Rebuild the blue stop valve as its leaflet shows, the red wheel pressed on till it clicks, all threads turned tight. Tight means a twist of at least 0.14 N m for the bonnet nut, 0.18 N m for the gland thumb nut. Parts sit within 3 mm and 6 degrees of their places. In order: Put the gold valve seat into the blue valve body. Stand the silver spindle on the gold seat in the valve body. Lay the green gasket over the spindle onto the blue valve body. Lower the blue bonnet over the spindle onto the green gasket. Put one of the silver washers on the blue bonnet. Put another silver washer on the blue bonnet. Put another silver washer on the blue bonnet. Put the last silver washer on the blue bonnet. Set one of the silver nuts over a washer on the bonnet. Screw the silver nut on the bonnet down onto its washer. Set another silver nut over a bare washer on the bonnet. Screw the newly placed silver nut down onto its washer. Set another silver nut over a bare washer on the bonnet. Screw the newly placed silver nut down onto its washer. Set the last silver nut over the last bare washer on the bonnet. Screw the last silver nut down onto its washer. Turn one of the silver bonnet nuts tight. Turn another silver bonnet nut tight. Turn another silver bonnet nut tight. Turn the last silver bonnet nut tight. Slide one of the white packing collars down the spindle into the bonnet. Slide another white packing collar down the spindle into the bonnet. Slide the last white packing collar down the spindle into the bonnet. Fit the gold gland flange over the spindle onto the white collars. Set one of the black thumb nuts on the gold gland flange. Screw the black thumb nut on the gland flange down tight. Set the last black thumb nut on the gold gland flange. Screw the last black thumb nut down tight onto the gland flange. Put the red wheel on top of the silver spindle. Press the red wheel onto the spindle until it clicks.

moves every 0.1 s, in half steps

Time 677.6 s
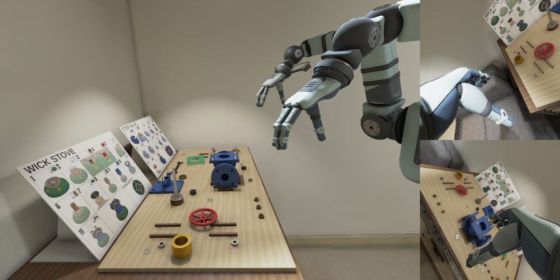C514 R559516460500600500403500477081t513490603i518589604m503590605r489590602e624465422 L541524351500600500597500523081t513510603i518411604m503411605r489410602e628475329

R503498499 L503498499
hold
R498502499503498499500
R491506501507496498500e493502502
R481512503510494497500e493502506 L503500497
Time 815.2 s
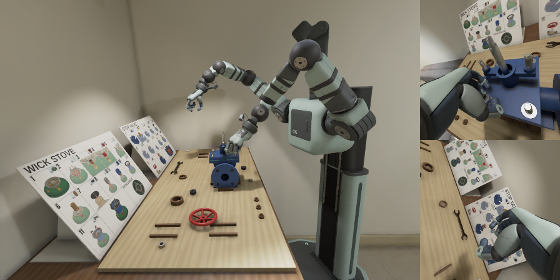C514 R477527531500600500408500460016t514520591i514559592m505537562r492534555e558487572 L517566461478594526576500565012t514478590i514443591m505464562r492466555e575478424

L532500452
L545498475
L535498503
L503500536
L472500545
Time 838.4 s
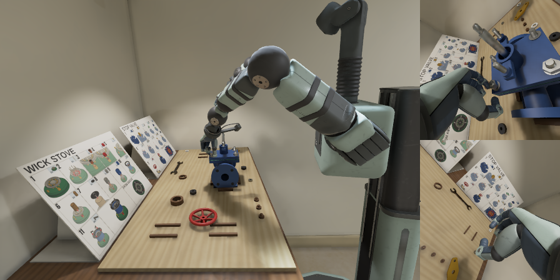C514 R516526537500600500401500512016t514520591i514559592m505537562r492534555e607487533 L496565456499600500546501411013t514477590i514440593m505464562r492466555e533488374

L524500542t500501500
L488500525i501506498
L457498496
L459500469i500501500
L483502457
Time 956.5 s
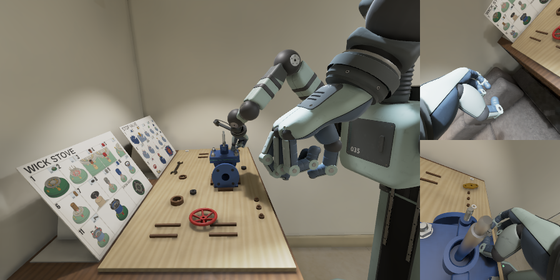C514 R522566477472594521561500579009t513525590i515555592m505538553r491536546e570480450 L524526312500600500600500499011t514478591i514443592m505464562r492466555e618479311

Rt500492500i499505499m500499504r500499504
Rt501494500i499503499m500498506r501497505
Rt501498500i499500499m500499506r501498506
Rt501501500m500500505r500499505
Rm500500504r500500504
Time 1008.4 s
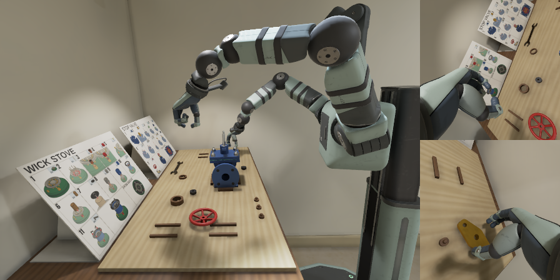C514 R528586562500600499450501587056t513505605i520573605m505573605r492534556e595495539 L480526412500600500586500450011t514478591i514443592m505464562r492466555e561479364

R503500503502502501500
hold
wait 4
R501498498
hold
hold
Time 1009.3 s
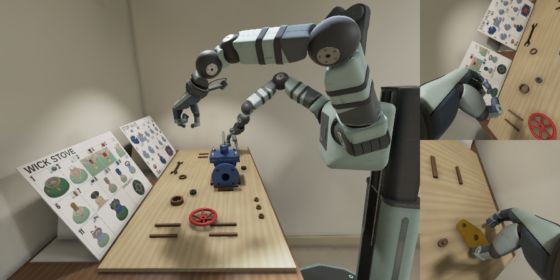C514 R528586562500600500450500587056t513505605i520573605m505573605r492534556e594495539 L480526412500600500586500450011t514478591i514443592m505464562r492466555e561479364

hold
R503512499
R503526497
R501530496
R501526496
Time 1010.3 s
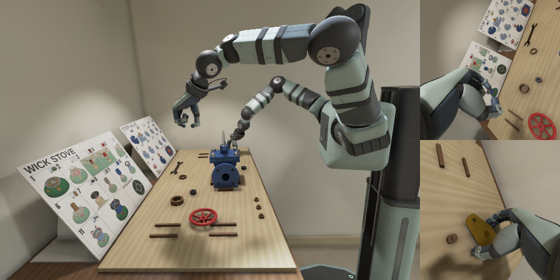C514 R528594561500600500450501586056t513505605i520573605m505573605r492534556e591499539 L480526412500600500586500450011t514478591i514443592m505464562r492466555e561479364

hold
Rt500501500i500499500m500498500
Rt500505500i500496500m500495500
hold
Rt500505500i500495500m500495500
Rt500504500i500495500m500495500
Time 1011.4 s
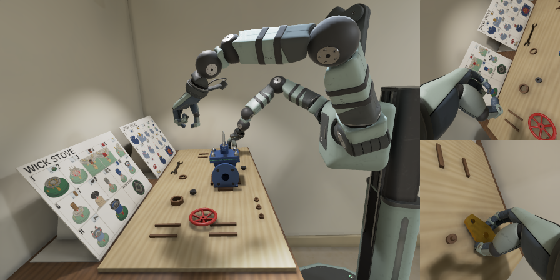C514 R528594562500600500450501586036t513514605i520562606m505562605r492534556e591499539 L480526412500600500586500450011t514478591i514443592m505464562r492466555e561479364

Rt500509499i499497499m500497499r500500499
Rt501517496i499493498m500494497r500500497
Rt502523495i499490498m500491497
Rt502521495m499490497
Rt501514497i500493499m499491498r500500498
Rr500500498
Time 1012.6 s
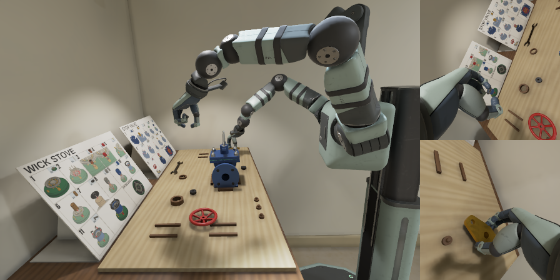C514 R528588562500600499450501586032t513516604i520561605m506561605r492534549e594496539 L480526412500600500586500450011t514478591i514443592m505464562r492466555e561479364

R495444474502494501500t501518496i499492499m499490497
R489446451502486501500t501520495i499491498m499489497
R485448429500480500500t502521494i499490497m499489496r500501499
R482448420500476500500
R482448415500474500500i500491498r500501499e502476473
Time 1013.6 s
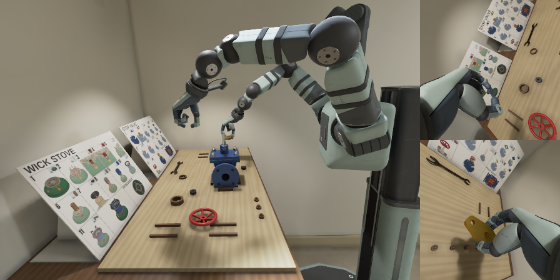C514 R519561524500600500421500562031t514517604i520560605m505561605r492536546e597480523 L480526411500600500586500450011t514478591i514443592m505464562r492466555e561479364

R481448417500474500500
R482448420500476500500
R483448418499476502500
R481448417499476502500
R481448417500476500500t500520495
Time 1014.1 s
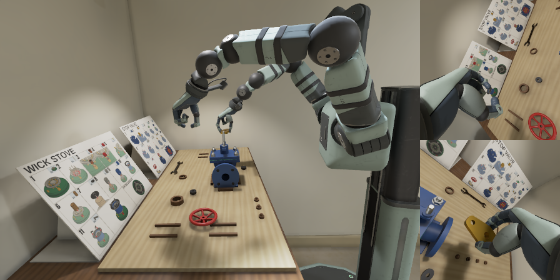C514 R513547501500600500409500542031t514517604i520560605m505561605r492536546e598475512 L480526411500600500586500450011t514478591i514443592m505464562r492466555e561479364

R481448417500474500500
R481450417500472500500
R483452418500472500500
R485458425499474502500
R485468434497476501500
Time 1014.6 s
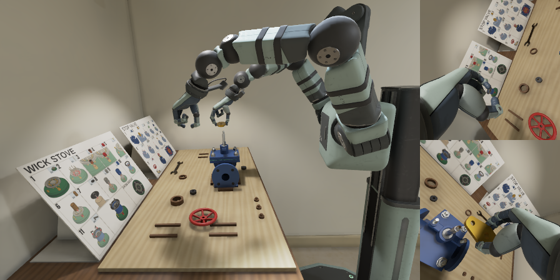C514 R508534478500600500402500517031t513517604i520560605m506561605r492536546e596473501 L479526411500600500586500450011t514478591i514443592m505464562r492466555e561479364

R491490453498482499500
R497508475500488500500
R501508492
hold
hold
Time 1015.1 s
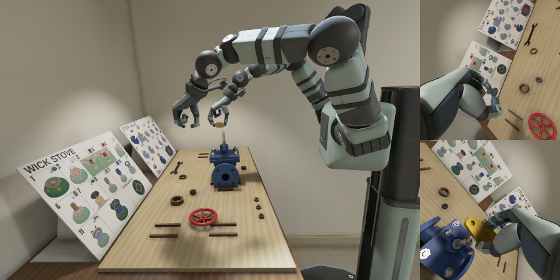C514 R506534471500600500400500508031t513517604i520560605m506561605r492536546e594474498 L479526411500600500586500450011t514478591i514443592m505464562r492466555e561479364

hold
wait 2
R503498503
hold
R503498503
hold
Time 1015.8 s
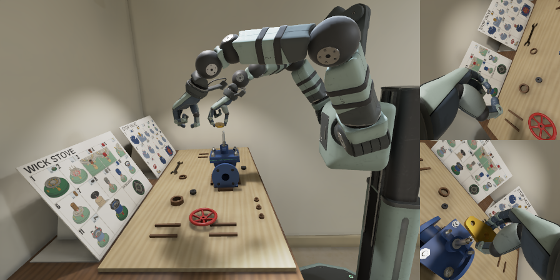C514 R506534472500600500400500508031t513517604i520560605m506561605r492536546e594474499 L480526411500600500586500450011t514478591i514443592m505464562r492466555e561479364

hold
R510500496501506498500
R516502491503514497500
R518502488503514497500
R515502489501512498500
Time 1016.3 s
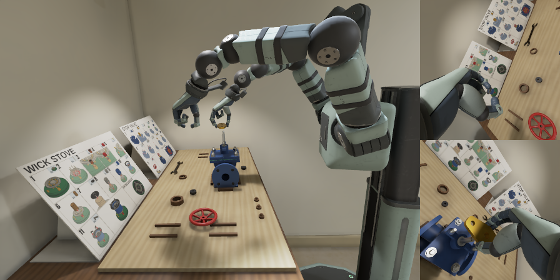C514 R508535469502600501401502516031t513517604i520560605m506561605r492536546e595473495 L480526411500600500586500450011t514478591i514443592m505464562r492466555e561479364

R511502494501508498500
R508504497501506498500
R506504500t502521495m499488496
R504506501
R504508501
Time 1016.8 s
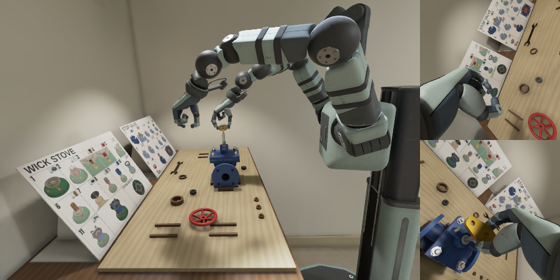C514 R509537469503600501402503520031t513517604i520560605m505561605r492536546e594474493 L479526411500600500586500450011t514478591i514443592m505464562r492466555e561479364

R504510501
R504510501e489508506
R504510501
R504510501
R504512501
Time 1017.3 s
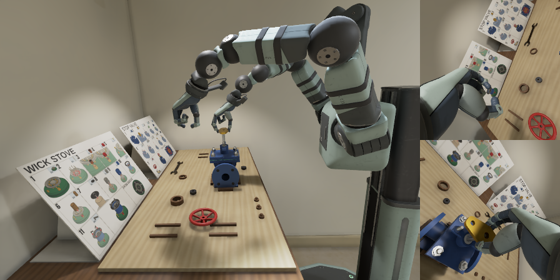C514 R509541469504600501402503520031t513517604i520560605m505561605r492536546e593475494 L479526411500600500586500450011t514478591i514443592m505464562r492466555e561479364

R504514501
R504518501
R502520501
R502520501
R504516501
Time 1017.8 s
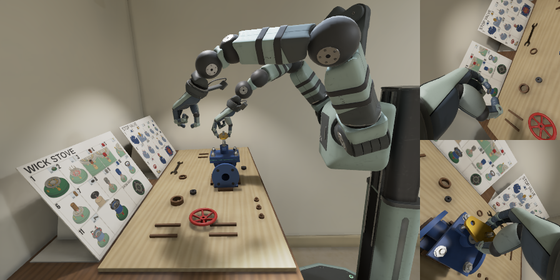C514 R509546469504600501402503520031t513517604i520560605m505561605r492536546e591476495 L479526411500600500586500450011t514478591i514443592m505464562r492466555e561479364

R504512501
R504510501
R504508501
R502506501
R502504501
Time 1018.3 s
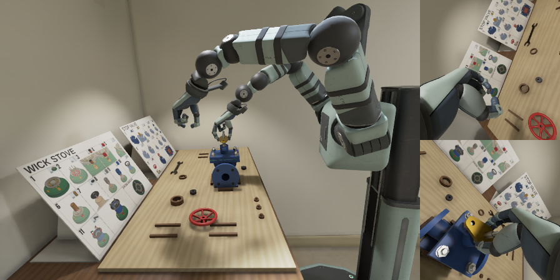C514 R509549468503600502402503520031t513517604i520560605m505561605r492536546e590477495 L480526411500600500586500450011t514478591i514443592m505464562r492466555e561479364

R504502501
hold
hold
hold
R504502501
R504510501
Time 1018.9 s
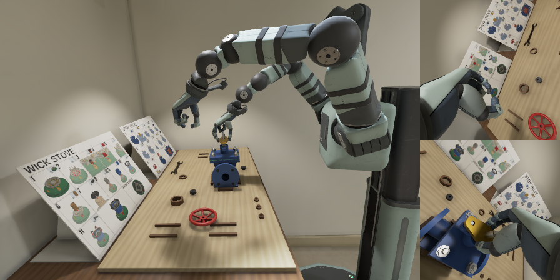C514 R509550469503600502402503520031t513517604i520560605m505561605r492536546e589477495 L480526411500600500586500450011t514478591i514443592m505464562r492466555e561479364

R504512501
R502510501
R502506501
R504504501
R504502501
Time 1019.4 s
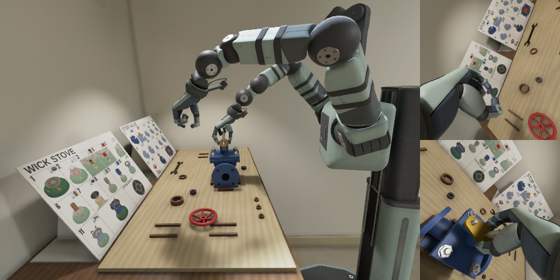C514 R509553469504600502402503520031t513517604i520560605m505561605r492536546e588478496 L479526411500600500586500450011t514478591i514443592m505464562r492466555e561479364

hold
hold
R504500501t502516496i500494499m499491497
Rt500505499i500498500m500497499
R504500501t500499500i500501500m500501500
hold
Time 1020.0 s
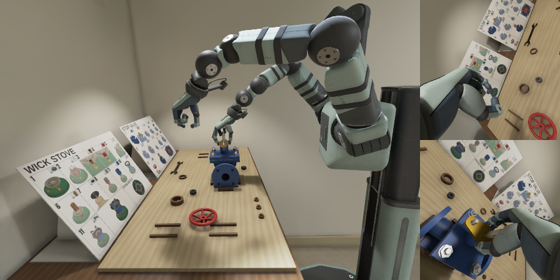C514 R509554469503600502402503520034t513515604i520561605m505562605r492536546e588478496 L479526411500600500586500450011t514478591i514443592m505464562r492466555e561479364

Ri500501500m500501500
Rt500499500i500501500m500501500
Rt500497500i500503500m500503500
Rt500493500i500507500m500507500r500499503
Rt500492500i500509500m500509500r500499504
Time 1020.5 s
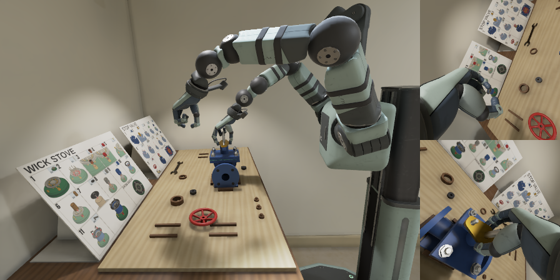C514 R509554469503600502402503520041t513512605i520565605m506566605r492536547e588478496 L480526411500600500586500450011t514478591i514443592m505464562r492466555e561479364

Rt500495500m500506500r500500505
Rr500499505
Rr500499504
Rr500499503
hold
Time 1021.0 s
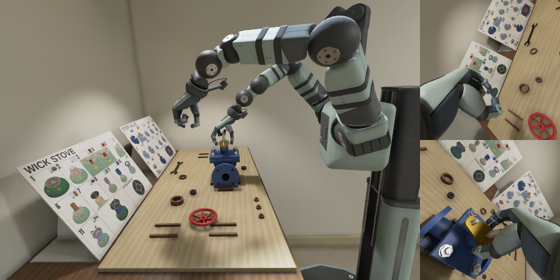C514 R509554469504600502402503520052t513507605i520572605m506572605r492534554e588478496 L480526411500600500586500450011t514478591i514443592m505464562r492466555e561479364

R504496501r500500501
R504490506r500500501
R506482513
R507478516
R506482513
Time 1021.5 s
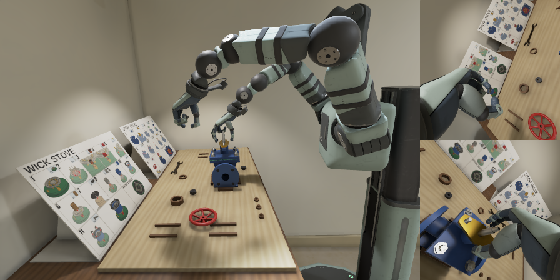C514 R510550471503600501402503520052t513507605i520572605m506572605r492534555e590477497 L480526411500600500586500450011t514478591i514443592m505464562r492466555e561479364

R506490507
hold
R502498501
hold
hold
Rt499498500i499503500m499495499
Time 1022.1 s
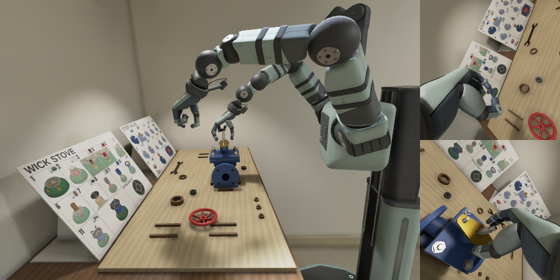C514 R510550471504600502402503520052t513507605i520572605m506572605r492534555e590477497 L479526411500600500586500450011t514478591i514443592m505464562r492466555e561479364

Rt499493501i497508501m499482491
Rt500487500i495514500m499471476
Rt500485498i494514498m500472464
Rm501483471
hold
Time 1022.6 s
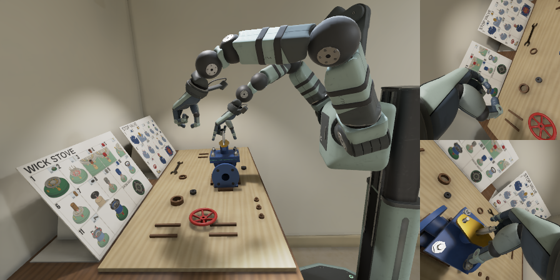C514 R510550471504600502402503520059t512492604i514587604m505538571r492534555e590477497 L480526411500600500586500450011t514478591i514443592m505464562r492466555e561479364

Rm500498494
Rm500499495
Rm500500496
hold
hold
hold
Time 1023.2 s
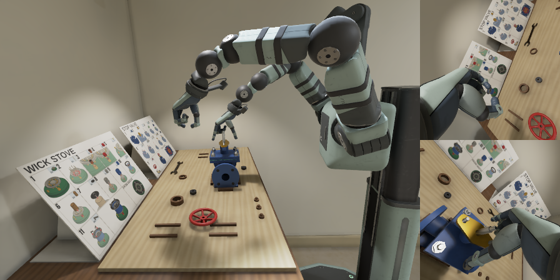C514 R510550471504600502402503520060t512490603i513588604m505537563r492534555e590477497 L480526411500600500586500450011t514478591i514443592m505464562r492466555e561479364

R509488516t500507502i500498501
R515480532t501509499i500495501
R532490545495502502500t500512495i500492498
R550508554490504504500t500512489i500490493
R570524567485506505500t500511488i500490489
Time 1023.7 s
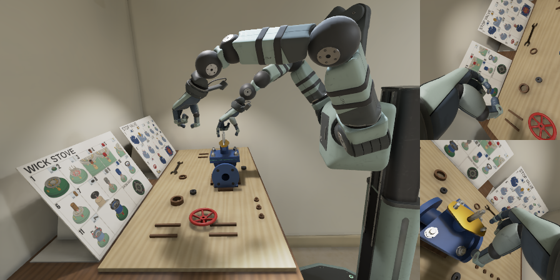C514 R516549480502600498402502521042t513503599i513578603m505537563r492534555e597474508 L480526411500600500586500450011t514478591i514443592m505464562r492466555e561479364

R583540574483506506500t501510491i500491488
R577566567480508507500t500504496i500491493
R562588555477508508500t500503498i500496496e518548602
R542606536477508508500t500503499i500497499e491566589
R524614520477508508500i500498499
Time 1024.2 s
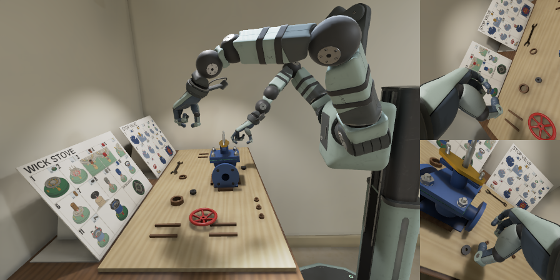C514 R533569495494598479404500528027t513512590i513566591m505537563r492534555e604483535 L480526412500600500586500450011t514478591i514443592m505464562r492466555e561479364

R513602510481508505500t500510498i501490497m500500498r500500498
R507582505485506505500t500501500i500499500m501500500r500499500
R504556501491504505500t500508499i501492499m500500499r500500499
R503532499495502502500t500496501i499504502m500500501r500500501
R501512498
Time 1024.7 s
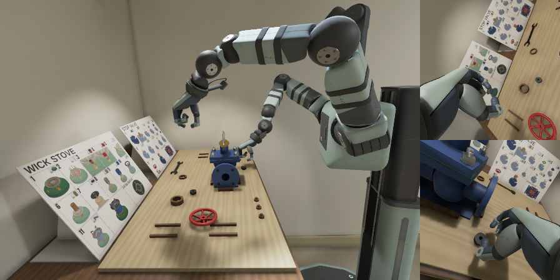C514 R535589496489594468405500532016t513519590i514559590m505537562r492534555e598497543 L480526412500600500586500450011t514478591i514443592m505464562r492466555e561479364

hold
R502498501
hold
R502500501
R500512500
